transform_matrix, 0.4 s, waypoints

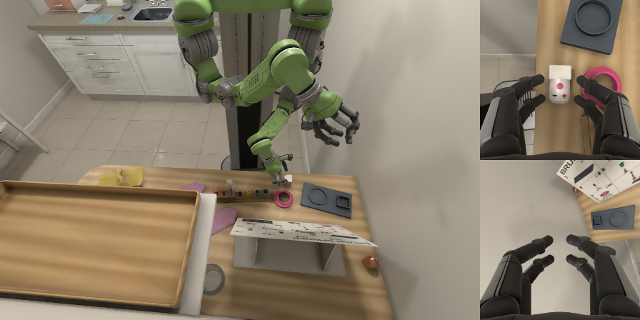R 510 223 1266, 31 66 -68, -43 -54 -72, 20, tips 18 -18 146, 18 18 147, -18 18 146, -18 -18 146. L 378 130 856, 5 46 -89, 99 -12 0, 50, tips 18 33 147, 18 -32 147, -18 -33 146, -18 32 146. Base. Camera 895 -57 1706, -59 -1 -81, 3 100 -3
right matrix: 0.847 -0.432 0.308 0.510 -0.518 -0.544 0.661 0.223 -0.118 -0.719 -0.685 1.266; gripper: 0.020; thumb: 0.018 -0.018 0.146; index: 0.018 0.018 0.147; middle: -0.018 0.018 0.146; ring: -0.018 -0.018 0.146
left matrix: 0.112 0.992 0.055 0.378 0.881 -0.124 0.456 0.130 0.459 -0.003 -0.888 0.856; gripper: 0.050; thumb: 0.018 0.033 0.147; index: 0.018 -0.032 0.147; middle: -0.018 -0.033 0.146; ring: -0.018 0.032 0.146
base: 0.000 0.000 0.000

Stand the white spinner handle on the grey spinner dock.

right matrix: 0.847 -0.433 0.308 0.510 -0.518 -0.544 0.660 0.223 -0.118 -0.719 -0.685 1.266; thumb: 0.018 -0.017 0.146
left matrix: 0.112 0.992 0.054 0.377 0.881 -0.124 0.456 0.130 0.459 -0.003 -0.888 0.827; gripper: 0.052; thumb: 0.018 0.034 0.147; index: 0.018 -0.034 0.147; middle: -0.018 -0.034 0.146; ring: -0.018 0.034 0.146
